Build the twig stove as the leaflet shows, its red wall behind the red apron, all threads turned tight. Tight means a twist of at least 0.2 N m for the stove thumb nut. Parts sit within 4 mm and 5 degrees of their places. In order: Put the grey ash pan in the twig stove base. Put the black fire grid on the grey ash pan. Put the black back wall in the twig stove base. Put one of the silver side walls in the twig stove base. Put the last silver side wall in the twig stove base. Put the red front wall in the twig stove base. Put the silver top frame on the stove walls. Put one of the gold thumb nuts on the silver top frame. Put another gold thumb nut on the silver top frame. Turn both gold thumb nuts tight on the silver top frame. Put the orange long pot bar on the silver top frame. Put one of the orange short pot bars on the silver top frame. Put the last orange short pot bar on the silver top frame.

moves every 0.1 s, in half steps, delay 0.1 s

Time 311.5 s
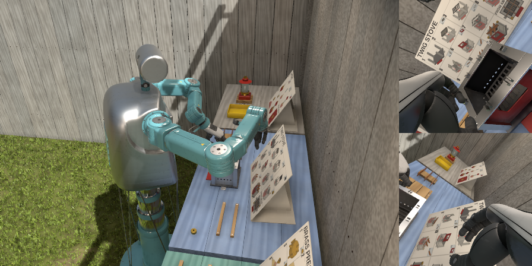C530 R560698558500600501551499586034t515523624i524572625m506572625e509662477 L510733615506596527402500519017t517476607i517430608m506457574e476679679

R593494440498530499500
R590494438498530500500
R586492435500532500500t500499500i500501500e508490508
R582492430500534498500
R573490426500536498500
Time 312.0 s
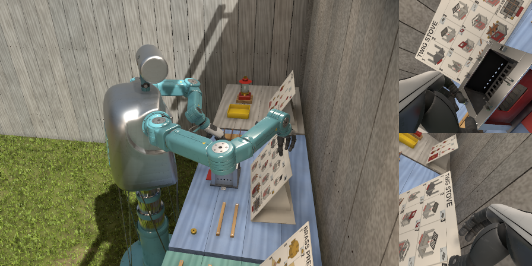C530 R584697540500600501574499567038t515520625i524573626m506574625e511660479 L510733615506596527402500519017t517476607i517430608m506457574e477680679

R563490424500536498500
R551492420498538499500
R541492421498538499500
R527492420500538500500
R516490418500538500500
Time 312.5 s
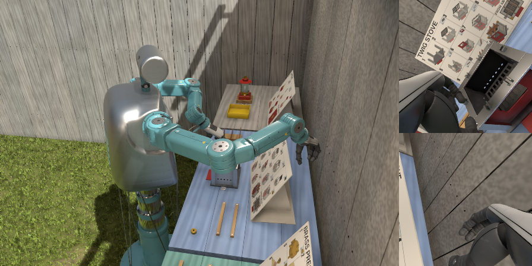C530 R596694519500600501592500538038t515520625i524573626m506574625e510660479 L511733615506596527402500519017t517476607i517430608m506457574e477680679

R505490417500538500500 L500500500
R498494418500536500500e478490474
R492504420498536500500
R492516420498538500500
R490536422500536500500
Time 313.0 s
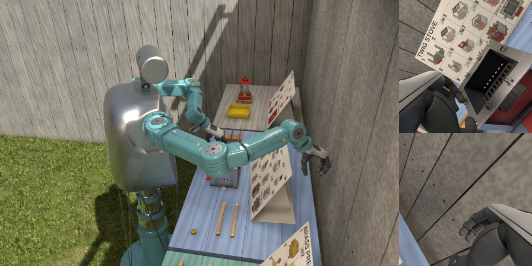C530 R596695497500600500600500504038t515520625i524573626m506574625e504659472 L511733615506596527402500519017t517476607i517430608m506457574e477680679

R492556428500532500500
R493572444498524500500
R495582462498518500500
R497586476500512500500
R498588484500508500500
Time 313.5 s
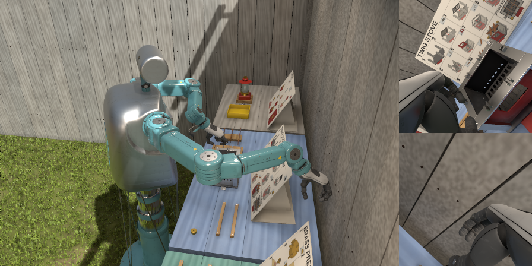C530 R594714483500600500599500483038t515520625i524573626m506574625e500664469 L511733615506596527402500519017t517476607i517430608m506457574e477680679

R500590492
R500590498
R500590500
R500590500
R500590500e514520517
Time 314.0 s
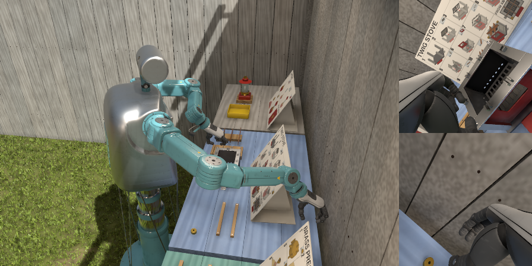C530 R594738482499600500598501481038t515520625i524573626m506574625e502670471 L511733615506596527402500519017t517476607i517430608m506457574e477680679

R500590500500500498500
R500586500
R500582500
R500566500
R500548500
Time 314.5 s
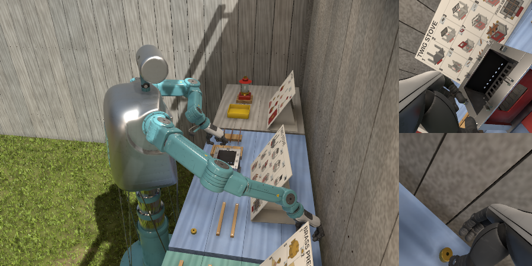C530 R594760482500600500598500481038t515520625i524573626m506574625e506678477 L511733615506596527402500519017t517476607i517430608m506457574e477680679

R500524500
hold
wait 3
R500500500
R498504499
R496508499
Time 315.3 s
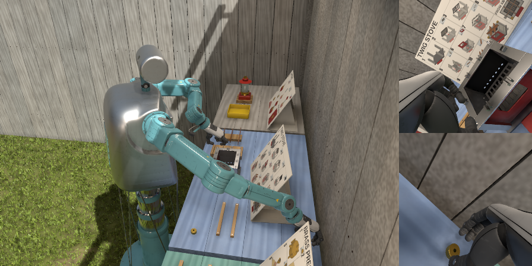C530 R594763482500600500598500481038t515520625i524573626m506574625e507680478 L511733615506596527402500519017t517476607i517430608m506457574e477680679

R496510499
R498512500
R500512500
R500512500
R500512500
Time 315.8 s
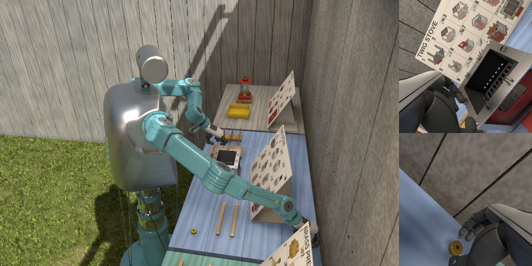C530 R593766482500600500598500481038t515520625i524573626m506574625e507682479 L511733615506596527402500519017t517476607i517430608m506457574e477680679

R500510500
R500508500
hold
R500502500
hold
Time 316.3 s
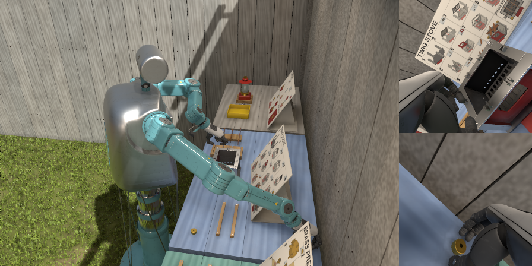C530 R593768482500600500598500481038t515520625i524573626m506574625e508683480 L511733615506596527402500519017t517476607i517430608m506457574e477680679

hold
Rt500505500i500495500m500495500
Ri500494500
Rt500505500i500494500m500494500
Rt500505500i500494500m500495500
Rt500504500i500494500m500495500
Rt500505500i500494500m500494500
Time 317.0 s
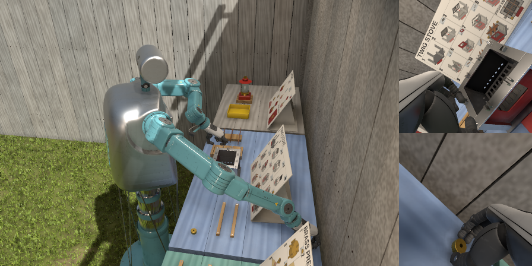C530 R593768482500600500598500481023t516527625i524565626m506566626e508683480 L511733615506596527402500519017t517476607i517430608m506457574e477680679

Rt499500500i500499500m500494500
Rm500497500
Rt500507498i499495498m500498498
Rt501513497i499493498m500497498
Rt501511497
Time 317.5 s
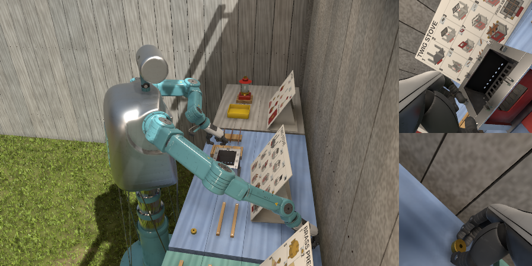C530 R593768482500600500598500481020t515528625i524563625m506562625e508683480 L511733615506596527402500519017t517476607i517430608m506457574e477680679

Rt501511497
Rm500496498
Ri499493498
hold
Li500499501
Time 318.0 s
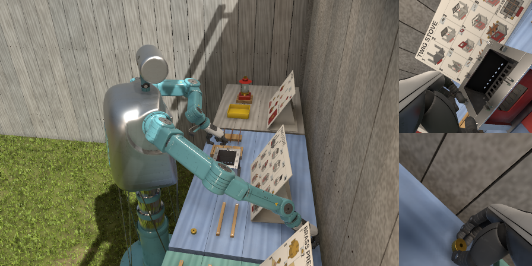C530 R593768482500600500598500481018t515529624i524563626m506562625e508683480 L511733615506596527402500519017t517476607i517430608m506457574e477680679

Lt500504506i500494508m499500508
Lt501515515i501481516m499492528
Lt500527517i503471515m499465546
Lt500530509i504473506m501443539
Lt498520501i505486499m501454521
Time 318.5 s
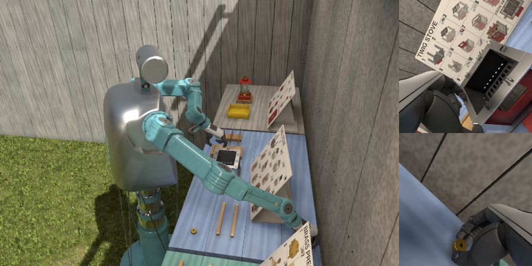C530 R593768482500600500598500481018t515529624i525563626m506562625e508683480 L511733615506596527402500519062t518497624i519403626m505437615e477680679

Li504495499m501469504
Lt498504499
Lm500493499
hold
Rt502511498i498493498
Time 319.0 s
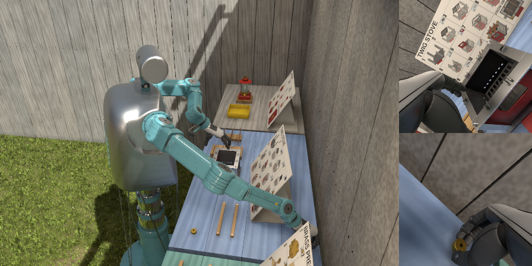C530 R593768482500600500598500481018t515529624i525563626m506562625e508683480 L511733615506596527402500519096t515512623i523394624m506394625e477680679

R498492500 L502500500498498500500t500491501i500504501m500504500
R498470500 L507498496496490499500t500485501i500510501m500510500
R491448504501496498500 L515496493494482499500t500485501i500512501m500512500
R476438510502486491500 L521494491491476498500t500487500i500511500m500512500
R460442515503478487500t501513497i499492498 L522494491487472499500t500487500i500510500m500512500
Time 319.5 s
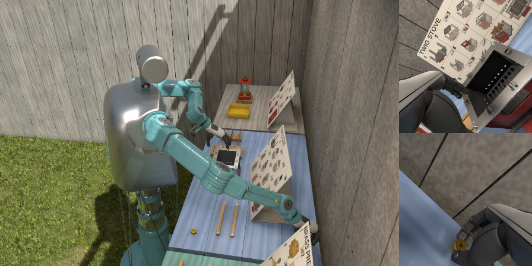C530 R592761483502600500599498484018t516529625i524563626m506562625e503677473 L513732613504597524400501510076t515497624i523406626m506405625e478681677

R453452519504474483500t501514496i499491498m500495499 L524494488487470497500t500486500i500510500m500512500
R448464522504470483500t502515495i499491497m500495498 L526494488487468497500t500488500i500510500m500512500e511506475
R446468523504470483500 L526494488487468497500t500496500i500511500m500512500
R448468522504470481500m500494498 L526492490487468497500t500498500i500506500m500505500
R448470522504470481500t501514496i498491497 L524494490487468499500t500498500i500505500m500504500
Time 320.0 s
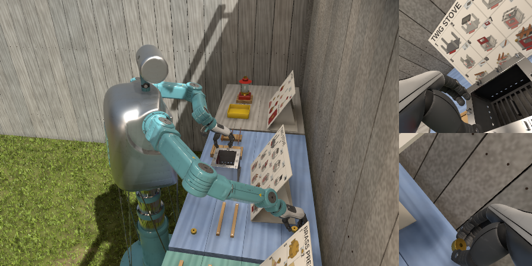C530 R580749488518598505598482508018t516530624i525562626m506562625e487669461 L519730610500599512402503481043t515482624i523423626m506424625e480684671

R448470522504470483500 L524494488489470498500t500494499i500504499m500503499
R451472519505472485500 L522496489489474498500t500501500i500502500m500501500
R455476517503474485500 L521496491489476496500t500495499i500504499m500503499
R455474517503474485500 L517496494491480498500t501484496i500509498m500508498e507496484
R453474519505472485500 L511496495496484499500t500501500i501500500m500500501e507488488
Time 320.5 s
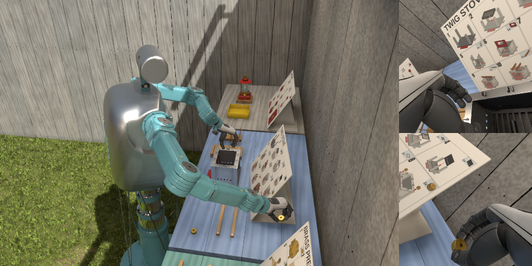C530 R567741494531594513588466532018t516530624i525563626m506562625e474665456 L525729607499600502410500456034t515477624i523428625m506428624e481686665

R460480515503478487500 L505498497498490499500e504492493
R472486513502484491500 Li500495501m500496501
R485492507501490496500 Lt500504501
hold
hold
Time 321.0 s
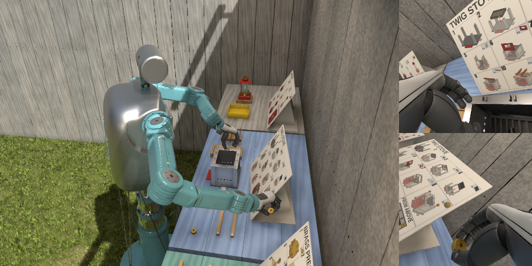C530 R560737498537591520579458544018t516530624i525563626m506562625e465670454 L526729606500600500413500451038t515480624i524427625m506427625e482685664

hold
B500500496
B499500488
B498501478
B497501468
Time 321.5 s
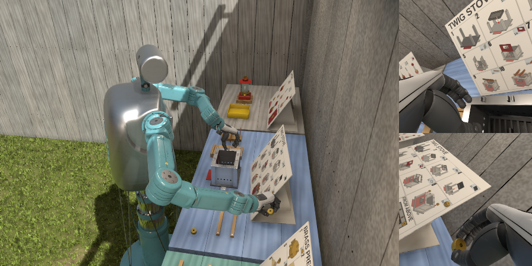C530 R558737494537591520580458542018t516530624i525563626m506562625e460670452 L527729604500600500412500453038t515480624i524427625m506427625e484685661

B496500460
B495500452
B495500445
B494501439
B494501433
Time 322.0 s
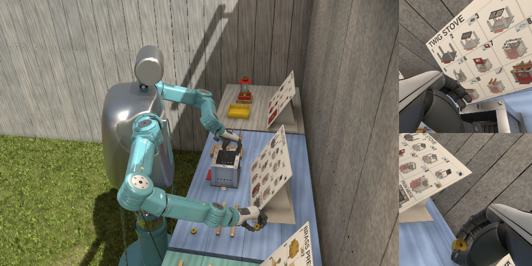C530 R537737470540591513587458527018t516530624i525563626m506562625e432670447 L527729584500600500405500470038t515480624i524427625m506427625e496685647

B493501428
B493501425
B493501423
B493501421
B492501420
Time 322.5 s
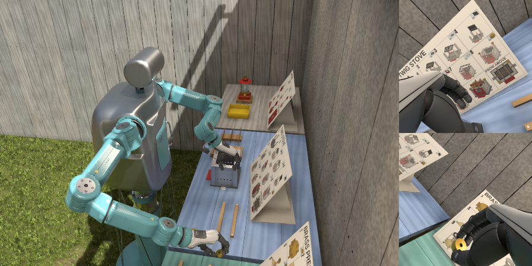C530 R497737441542591501591458502018t516530624i525563626m506562625e388670449 L519729553500600500400500498038t515480624i524427625m506427625e508685622

B492501422
B493500424
B493500427
B494501431
B494501437
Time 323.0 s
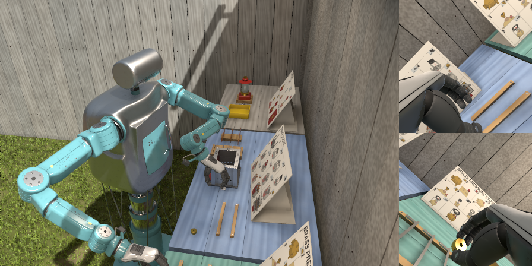C530 R449737424540591489587458475018t516530624i525563626m506562625e348670463 L503729525500600500404500527038t515480624i524427625m506427625e512685594

B495501443
B495500450
B496500457
B497500466
B498500475
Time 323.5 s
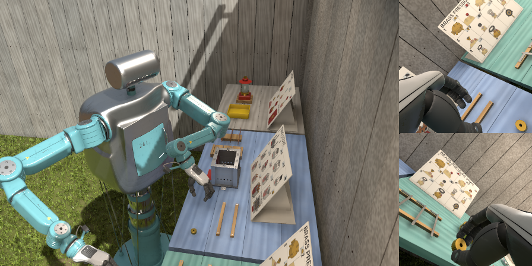C530 R415737421537591481581458458018t516530624i525563626m506562625e325670478 L487729509500600500411500546038t515480624i524427625m506427625e511685577

L502500500 B498500484
hold
hold
hold
hold
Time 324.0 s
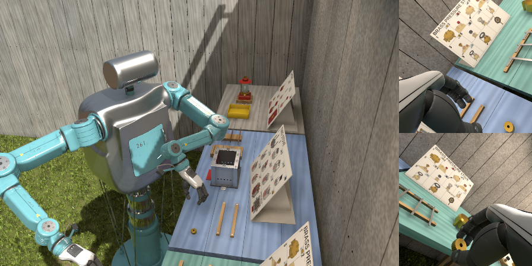C530 R408737422537591479579458455018t516530624i525563626m506562625e322670481 L484729506500600500413500549038t515480624i524427625m506427625e510685574

hold
L498520499
L497542495
L496564491500502500500
L494578491
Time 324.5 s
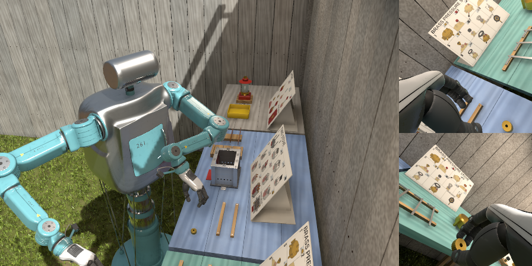C530 R408737422536591479579458455018t516530624i525563626m506562625e322670481 L484735506500600500413500549038t515480624i524427625m506427625e508689574

L494586491500502500500e482536502
L493588489500504500500e480534501
L494580491e480532501
L495568495e482528502
L498550499498500500500
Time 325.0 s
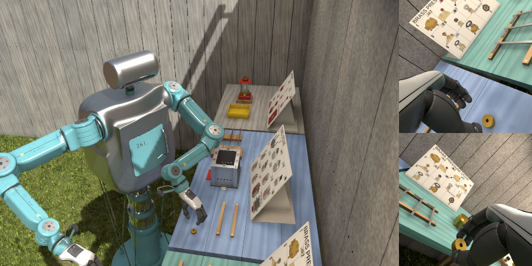C530 R408737422536591479579458455018t516530624i525563626m506562625e322670481 L482757503500600501414500551038t515480624i524427625m506427625e503698574

L500536500
L500520500
hold
hold
hold
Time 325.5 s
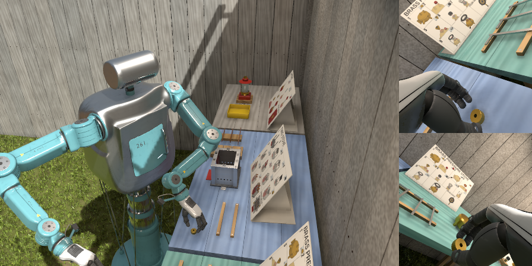C530 R408737422536591479579458455018t516530624i525563626m506562625e322670481 L482763503500600500414500551038t515480624i524427625m506427625e502700575

L500502500
L500508500
L500512500
L500510500
L500510500
L500512500
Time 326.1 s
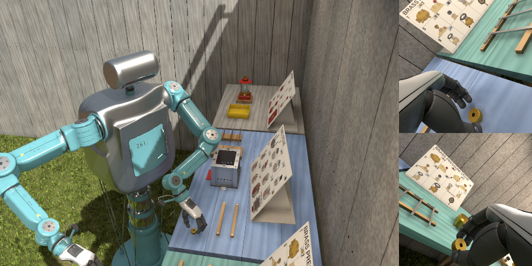C530 R408737422536591479579458455018t516530624i525563626m506562625e322670481 L482766503500600500414500551038t515480624i524427625m506427625e501701575

L500512500
Rt500514496 L500510500
L500508500
hold
L500502500
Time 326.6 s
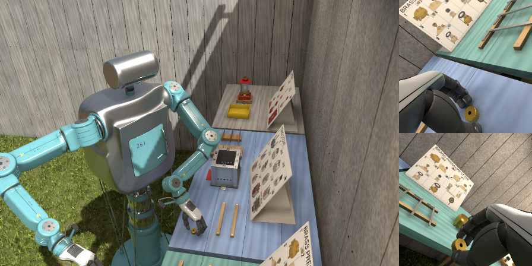C530 R408737422536591479579458455018t516530624i525562626m506562625e322670481 L482768503500600500414500551038t515480624i524427625m506427625e500702575

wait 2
Lt500496500i500503500m500503500
Lt500494500i500504500m500504500
Li500504500m500504500
Lt500495500i500504500m500504500
Lt500496500i500504500m500504500
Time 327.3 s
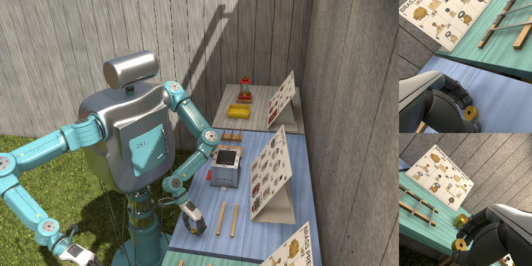C530 R408737422536591479579458455018t516530624i525562626m506562625e322670481 L482768503500600500414500551028t515474624i524431625m506431625e500703575

Lt500496500i500504500m500504500
Lt500496500i500504500m500504500
Lt500499500i500505500m500504500
Li500501500m501500500
Lt500493498i500502499m500502499
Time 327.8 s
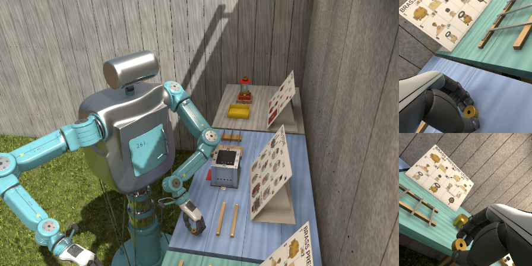C530 R408737422536591479579458455018t516530624i525562626m506562625e322670481 L482768503500600500414500551020t515472625i524436626m506436625e500703575

Lt501487496i499504498m500504498
Lt501485495i499506498m499506497
Lt501487496
Li499507499m500507498
Li499507498
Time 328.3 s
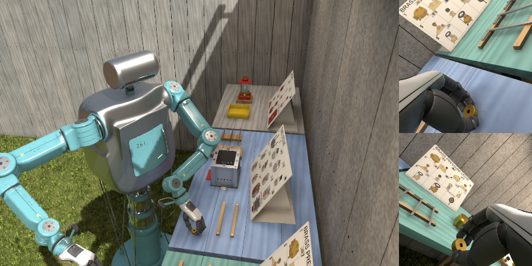C530 R408737422536591479579458455018t516530624i525562626m506562625e322670481 L482769503500600500414500551018t516469624i524436625m506436625e500703575

hold
hold
R515502513499492502500 L500474502
R531504528499482504500 L504450509e523476503
R549506542497474507500 L516442535500494500500e539474520
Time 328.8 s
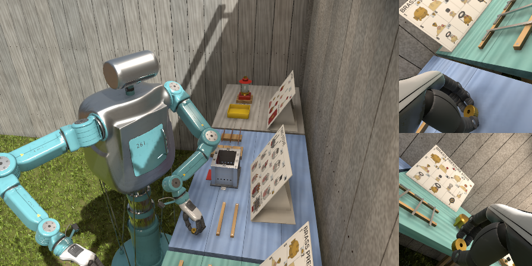C530 R410737423536591480581459459018t516530624i525562626m506562625e323669479 L482765503500600500414500551018t516469624i524436625m506436625e502700576

R559508550498470509500 L527450566500488500500e549482542
R564506555496466509500 L536462586500486500500e553490560
R564506557496464509500 L540474595500484500500e551494568
R564508557498466509500 L541480599502482500500e546496574
R564510557498466511500 L542480601502482500500e540494577
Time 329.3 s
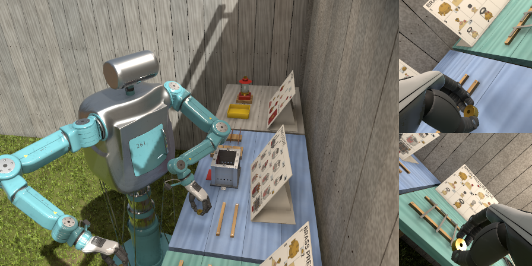C530 R426739437534593488593465486018t516530624i525562626m506562625e333666469 L490754523500600499409501541018t516469624i524436625m506436625e516697591

R564508555496466509500 L539480600502482500500e537490580
R564506555496466509500 L538482592502484500500e530488577
R564506557496464509500e558508468 L532486575502488500500e523490564
R564508557496464509500 L523490554502490500500e515492548
R564510557498466511500 L511496528
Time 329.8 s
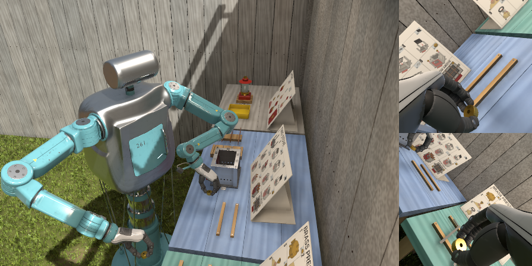C530 R444741453528596495595474518018t516530624i525562626m506562625e348668460 L500749546501600499404501528018t516469624i524436625m506436625e523695610

R566506555498466509500
R564508557496466509500
R564508557496466509500 L500500500
R566506557496466509500
R566506557498464509500
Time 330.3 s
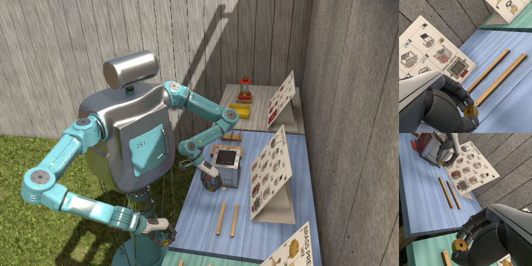C530 R461744468520598500586483548018t516530624i525562626m506562625e371669454 L501749548501600500404501527018t516469624i524436625m506436625e523695611

R564508557498464509500t502513496i498490497m500494497
R565508559496466509500
R566508557496466509500
R566506557496466509500
R564508557496466509500
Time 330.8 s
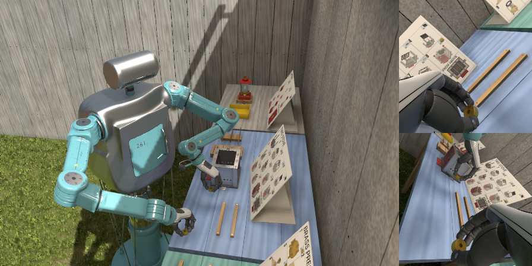C530 R479746483510599502567492574018t516529624i525562625m507561625e398672456 L501749548501600500404501527018t516469624i524436625m506436625e523695611

R564508557496466509500
R564508555496466509500
R559506552497470507500
R547506545497476507500
R534504531499482504500
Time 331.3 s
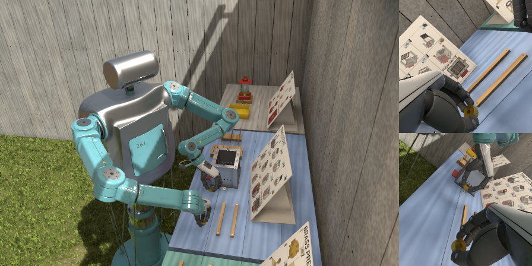C530 R495748498502600501542498591018t516529624i525562625m507561625e423676469 L501749548501600500404501527018t516469624i524436625m506436625e523695611

R518502516499490502500
R505500505
hold
hold
L500498500
R500490500e498490500 L500490500e487518515
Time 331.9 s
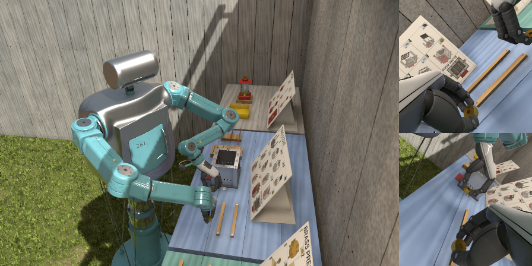C530 R498749501500600500536500593018t516529624i525562625m507561625e427677472 L501749548501600500404501527018t516469624i524436625m506436625e523695611

R500472500500500498500e497478505 L500472500e468532530
R500456500e496466509 L500458500e457526535
R498448500e496458511 L500448500t501488497m500507496e455516529
R500444500e498456509 L500446500e454512523
R502450500e498460509 L500452500e457504518
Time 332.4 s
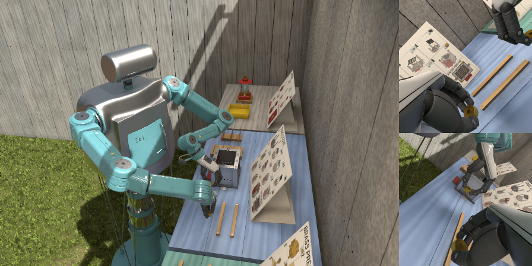C530 R498738501501600500536500593018t516529624i525562625m507561625e425667473 L501739548500600500404500527018t516469624i524436625m506437624e513700618

R500458500e498464511 L500458500e458500514
R498464500e499466513 L500462500e452502513
R500472500t500515496i498491497m499496498e501472514 L500472500e444504517
Re503488512 Le448518514
R500500500500500502500
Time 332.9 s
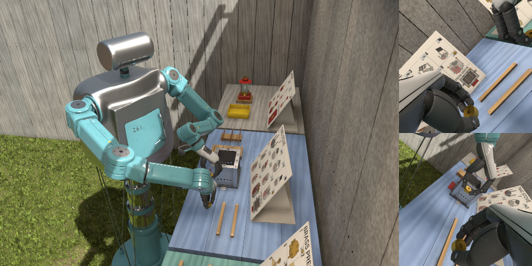C530 R498729501501600500536500593018t516529624i524562625m506561625e425660476 L501729548500600500404500527018t516470624i524437625m507437624e500701622

L500502500500500500500
hold
hold
Lt500487496m499506498 B500500501
B499503508
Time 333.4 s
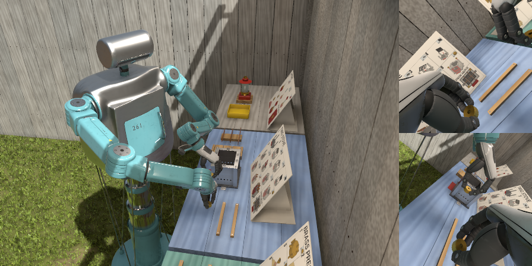C530 R498729501500600500536500593018t515529624i524562625m506562625e426660477 L501729548500600500404500527018t516470624i524437625m507437624e499702622

B498507521
B497512536
B495516549
B494519558
B493522565
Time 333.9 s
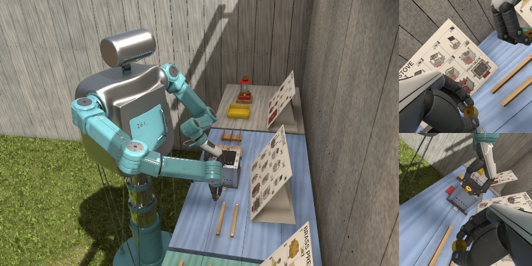C530 R511729519500600500524500597018t515529624i524562625m506562625e444660487 L507729566500600500401500515018t516469624i524437625m506437624e495702642

B493523570
B492523571
B493522567
B494520561
B495516552
